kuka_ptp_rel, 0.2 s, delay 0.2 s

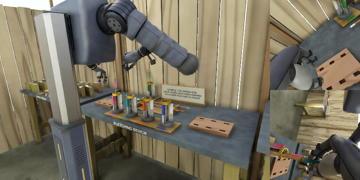R joints 40 37 -56 124 96 -62 -105, 337 34 1098, 32 69 -65, -90 44 4, 3, tips 14 37 125, 24 55 126, 6 55 125, -10 42 58, -21 41 53. L joints 21 92 -63 123 20 -35 77, 393 404 966, 1 1 -100, -100 -6 -1, 28, tips 15 -25 125, 24 -68 126, 6 -69 126, -10 -40 66, -22 -39 60. Torso joints 843. Base. Camera -421 -744 1221, 70 67 -24, 68 -73 -6

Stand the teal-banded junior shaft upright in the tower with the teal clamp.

R: PTP_REL {A1 -0.12, A2 -0.06, A3 -0.08, A4 -0.31, A5 -0.01, A6 0.03, A7 -0.36}
R: GRIP(0.0)
L: PTP_REL {A1 -0.01, A2 0.03, A3 -0.02, A4 0.04, A5 -0.06, A6 0.00, A7 0.06}
L: GRIP(28.0)
